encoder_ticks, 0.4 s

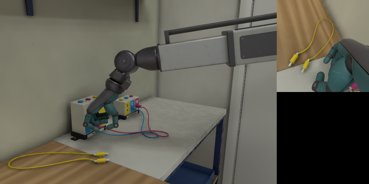R joints -43 81 167 12 -55 -19, 531 519 69, -13 -11 -98, 50 85 -16, 9, tips 18 28 104, 18 67 105, 6 36 86, -9 32 78, -18 32 70. Torso joints 689. Base. Camera -106 859 378, 78 -58 -24, -60 -80 0
1556,2965,167,2189,1421,1826,9,18,28,104,18,67,105,6,36,86,-9,32,78,-18,32,70,689,0,0,2048

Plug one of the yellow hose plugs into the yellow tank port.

1572,2959,200,2360,1327,1399,8,18,28,104,17,68,105,6,36,86,-9,31,77,-18,32,70,689,0,0,2048
